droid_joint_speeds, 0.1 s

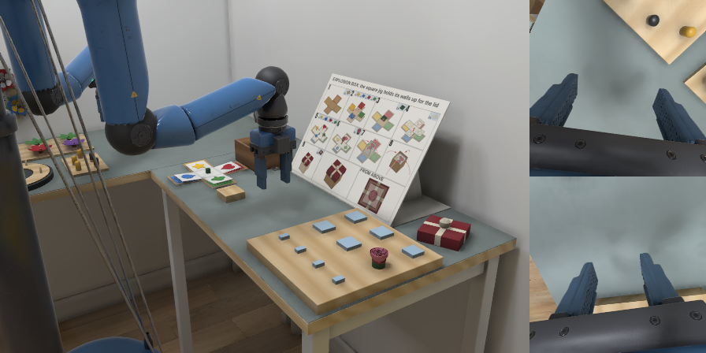R joints 11 -5 109 1 -104 93, 397 -272 89, 0 1 -100, 97 -23 0, 54. L joints 29 -4 115 0 -111 -15, 361 373 128, 0 0 -100, -25 97 0, 94. Torso joints 752. Base. Camera -368 -1041 533, 64 67 -37, 71 -70 -3

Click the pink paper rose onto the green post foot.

[0.78, 0.10, -0.12, 0.00, 0.01, -0.78, 0.42, -0.01, 0.00, 0.00, 0.00, 0.00, 0.00, 0.00, 0.000, 0.000, 0.000, 0.00]
